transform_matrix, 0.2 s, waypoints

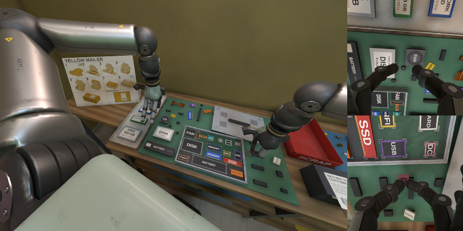R 501 -151 64, -1 -1 -100, 96 26 -1, 1, tips 0 -10 145, 23 87 140, 0 9 146, -23 86 140. L 447 331 134, 0 0 -100, 98 20 0, 21, tips 0 20 145, 23 -102 130, 0 -18 146, -23 -102 130. Base. Head 30 48. Camera 123 40 551, 58 34 -74, 50 -86 0
right matrix: -0.263 0.965 -0.014 0.501 0.965 0.263 -0.005 -0.151 -0.002 -0.015 -1.000 0.064; gripper: 0.001; thumb: 0.000 -0.010 0.145; index: 0.023 0.087 0.140; middle: 0.000 0.009 0.146; ring: -0.023 0.086 0.140
left matrix: -0.205 0.979 -0.002 0.447 0.979 0.205 -0.001 0.331 -0.001 -0.002 -1.000 0.134; gripper: 0.021; thumb: 0.000 0.020 0.145; index: 0.023 -0.102 0.130; middle: 0.000 -0.018 0.146; ring: -0.023 -0.102 0.130
base: 0.000 0.000 0.000
head: 0.528 0.833

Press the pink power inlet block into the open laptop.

right matrix: -0.228 0.973 -0.015 0.521 0.974 0.228 -0.006 -0.118 -0.002 -0.016 -1.000 0.069; gripper: 0.000; thumb: 0.000 -0.006 0.143; middle: 0.000 0.002 0.144; ring: -0.023 0.087 0.140
left matrix: -0.205 0.979 -0.002 0.447 0.979 0.205 -0.002 0.331 -0.002 -0.003 -1.000 0.134; gripper: 0.020; index: 0.023 -0.104 0.129; middle: 0.000 -0.018 0.147; ring: -0.023 -0.104 0.129
